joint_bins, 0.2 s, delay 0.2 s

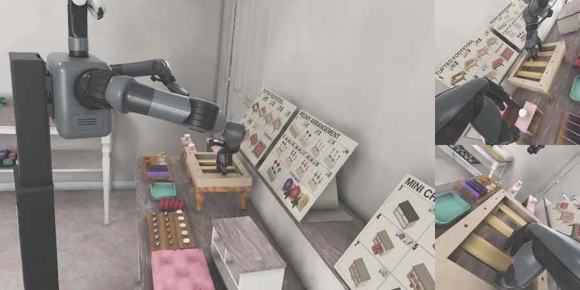R joints 67 55 -83 96 94 -39 -24, 585 -93 143, -1 -6 -100, 32 95 -6, 43, tips 17 17 124, 26 77 125, 6 76 125, -13 40 64. L joints 18 74 -10 115 89 -66 -14, 544 298 304, 0 -1 -100, -70 72 0, 42, tips 17 -17 123, 26 -76 125, 6 -76 124, -13 -41 66. Torso joints 745. Base. Camera -179 -1384 759, 47 83 -32, 88 -47 8

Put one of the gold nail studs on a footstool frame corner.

136 128 135 130 133 118 131 112 128 128 128 128 128 127 128 128 128 128 128 128 128 128 128 127 128 128 128 111 128 128 128 128 128 128 128 128 128 128 128 128 128 128 128 128
